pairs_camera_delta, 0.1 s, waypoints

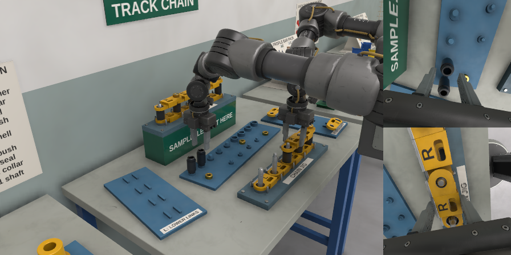R 359 45 1209, 4 91 42, 76 25 -61, 50. L 32 59 1211, 4 91 42, 76 25 -60, 44. Base. Camera 667, -4 -91 -42

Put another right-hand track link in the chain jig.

R: position x=+0 y=+3 z=+2 rotation rx=+0.1 ry=+0.1 rz=-0.4 grip=-10 | L: position x=+2 y=+17 z=+8 | base forward=+0 left=+0 turn_left=+0.0
